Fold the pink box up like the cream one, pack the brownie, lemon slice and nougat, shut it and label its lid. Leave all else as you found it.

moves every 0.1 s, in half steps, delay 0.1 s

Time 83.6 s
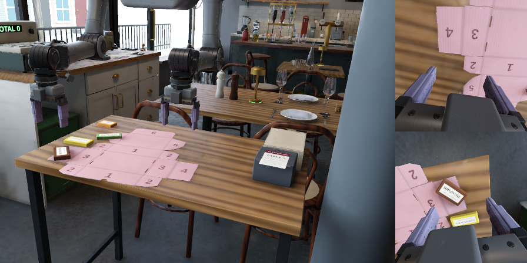C520 R386597510500600500407500535094e397542600 L492594507500600500406500535094e520548593

hold
B500500505
B500500518
B500500536
B500500551
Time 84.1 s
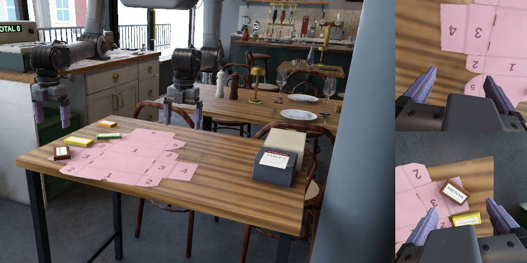C520 R389597507500600500405500532094e398542599 L496594508500600500405500532094e520548594

B500500560
B500500564
B500500563
B500500556
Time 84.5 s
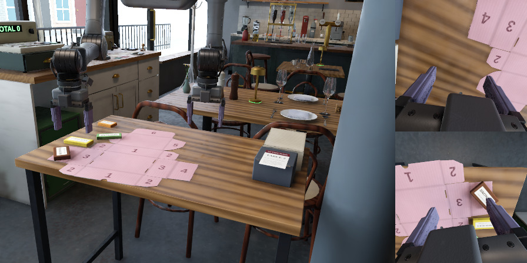C520 R412597496500600500401500514094e402542588 L516594516500600500401500514094e524548605

B500500543
B500500528
hold
hold
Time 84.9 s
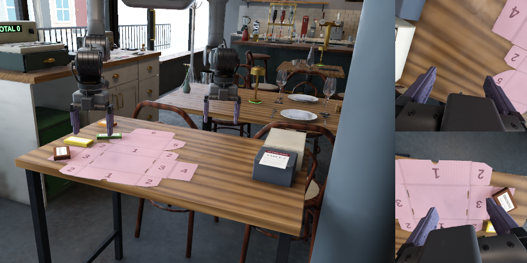C520 R427597491500600500400500502094e407542580 L528594523500600500400500502094e525548613

R496498501500498500460 L495500497500500500460 B500500500
R489494509497494503460 L476496483493504501460
R481490518494488502460 L455492467488508502460
R469486525493482503500 L432490454486510501500
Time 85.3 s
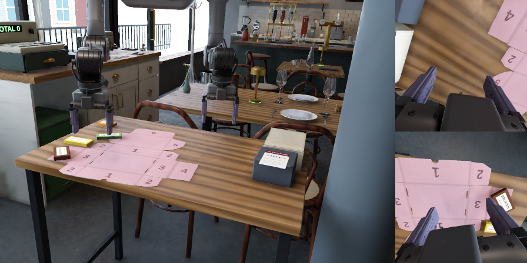C520 R425596492499600498400499499094e407543581 L525593521500600496400500504094e525548613

R460484530493480503460 L421490443484510503500
R458484534493480503460 L418490440483510504460
R456488538491480505460 L417494441483510504460
R455492539491480505460 L415496442484510503460
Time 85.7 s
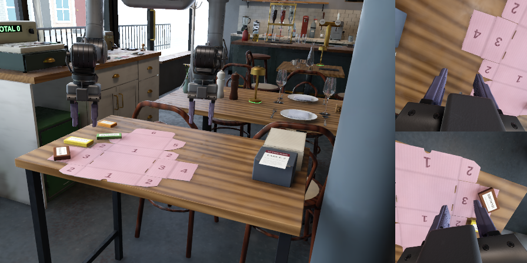C520 R415593500497600491402495482034e401547594 L505591507497599483401499513038e524548604

R453498538493480503466 L417500441484510503462
R461508531493482503500 L420508442484510503500
R472520525493482503500 L425516448484510503500
R481526515494484505500 L443526461485508504500
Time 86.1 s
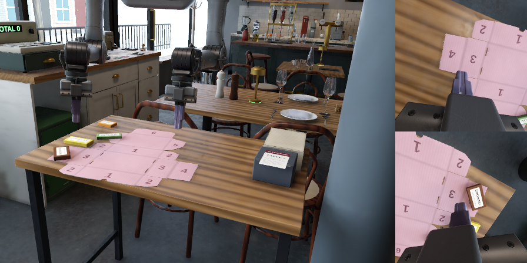C520 R407594507496599484406491468000e397548605 L488593494494596472402500520000e522547594

R491524508495488504500 L466532476487508503500
R497516503498492501500 L486522488
hold
L499500498498500501500
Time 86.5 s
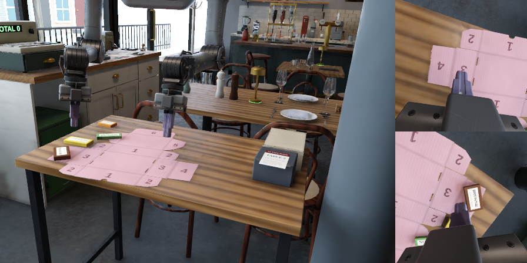C520 R405598508495598482408489463000e395548607 L483598491492594467403500524000e521547593

hold
hold
R500532500 L500534500
R500566500 L500570500
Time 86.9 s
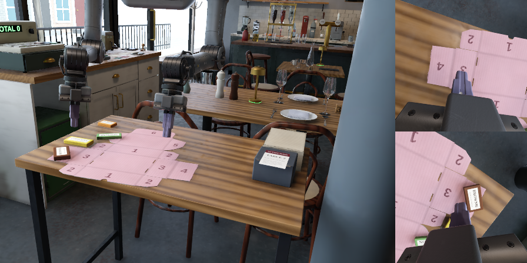C520 R405599508495598482408489463000e395548607 L483598491492594466403500524000e521547593

R498584501 L498586501
R500584500 L498584501
R500574500 L500572500
R497558500499502498500 L500554500
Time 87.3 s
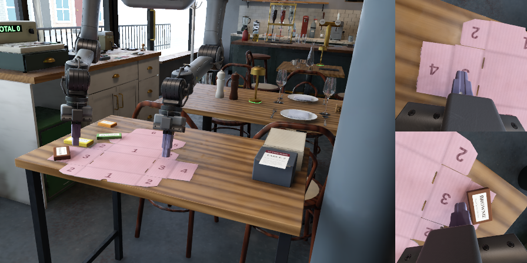C520 R405617508495598482408489463000e391548606 L483617491492594467403500524000e519547592

R484534493499508498500 L500534500
R472512484498516501500 L500520500
R465502479498526501500
R464500480500534500500 L500502500
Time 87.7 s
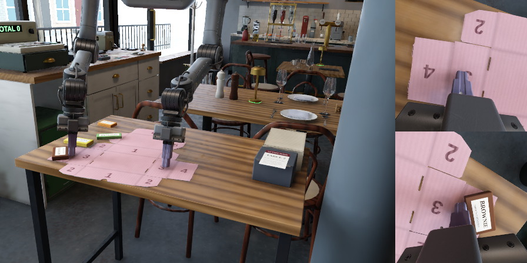C520 R400623505493598482404488474000e390547602 L483623491492594466403500524000e518546590

R464500480500538500500
R462498482500538500500
R462500487500538500500
R461500490500538500500
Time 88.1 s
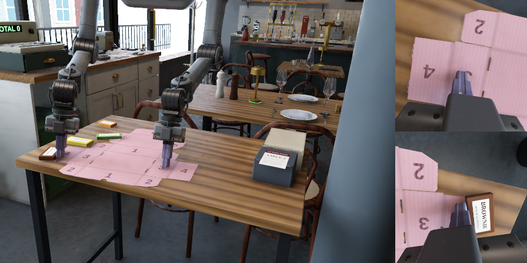C520 R392623501488598485401489503000e391547597 L483623491492594466403500524000e518546590

R459500494500536500500
R463494496500532500500
R487470500500512500500
R519450508500488500510
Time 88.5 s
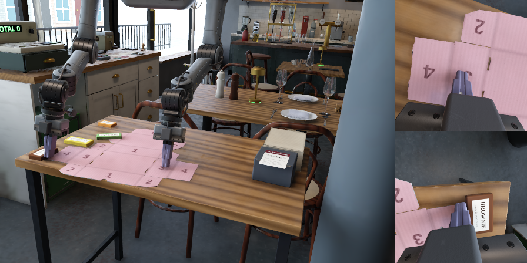C520 R385622500486598488404489524000e391546595 L483623491492594466403500524000e518546590

R545464533500480500506
R559486558500480500508
R565498571500480500500
R564500569499482498500
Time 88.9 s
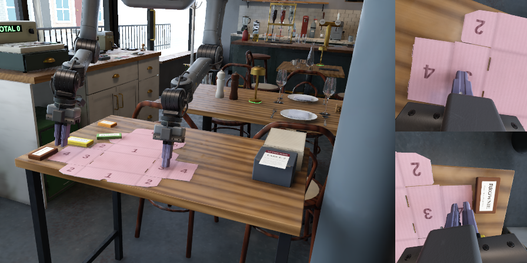C520 R395615509488598485401489510010e390548604 L482623490492594466403500524000e518546590

R562500568499482498500
R564500569502482499500
R564500569502482499500
R564502569499482498506
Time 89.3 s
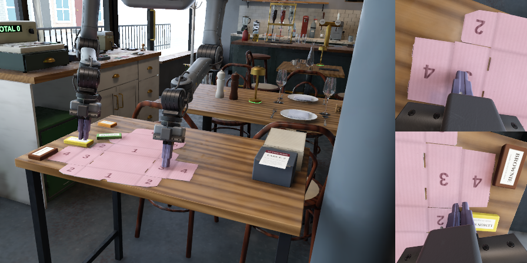C520 R409615524491598484401490496006e387547617 L482623491492594466403500524000e518546590

R564502569499482498500
R561500566500482497500
R554500557500486497500
R542500546499488498500
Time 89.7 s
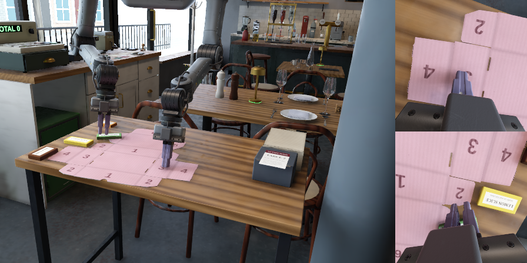C520 R424615540495598482402491482012e379544625 L483623491492594466403500524000e518546590

R523500525
R506500508500498500503
hold
hold
hold
